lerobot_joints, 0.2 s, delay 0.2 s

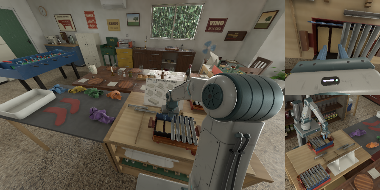R joints -1 17 11 116 -7 43 7, 503 74 173, 10 -1 -100, 16 -99 2, 37. Torso joints 519. Base. Camera 9 167 726, 79 16 -59, 20 -98 0
{"j1.pos": -0.7, "j2.pos": 16.8, "j3.pos": 11.1, "j4.pos": 115.8, "j5.pos": -7.1, "j6.pos": 42.5, "j7.pos": 6.9, "grip.pos": 34, "t1.pos": 518.8, "forward.pos": 0.0, "left.pos": 0.0, "turn_left.pos": 0.0}

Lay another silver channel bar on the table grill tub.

{"j1.pos": -2.2, "j2.pos": 30.1, "j3.pos": 18.5, "j4.pos": 95.3, "j5.pos": -10.9, "j6.pos": 52.8, "j7.pos": -15.3, "grip.pos": 34, "t1.pos": 518.8, "forward.pos": 0.0, "left.pos": 0.0, "turn_left.pos": 0.0}
